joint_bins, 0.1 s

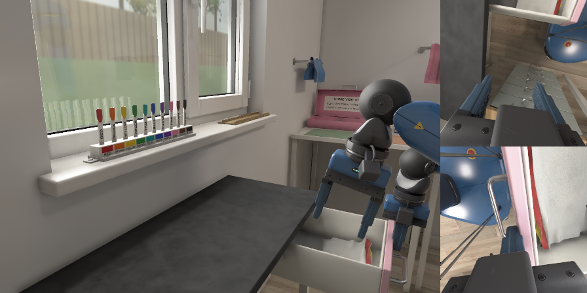R joints -46 -27 115 -3 -84 -43, 220 -84 735, 7 0 -100, 100 -1 7, 0. L joints -3 -21 140 -1 -107 -88, 328 206 903, 22 0 -98, -98 1 -22, 71. Torso joints 686. Base. Camera 260 771 1163, 48 -84 -23, -87 -50 0

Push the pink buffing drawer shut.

130 129 127 126 129 126 0 128 128 128 128 128 128 193 128 128 128 128
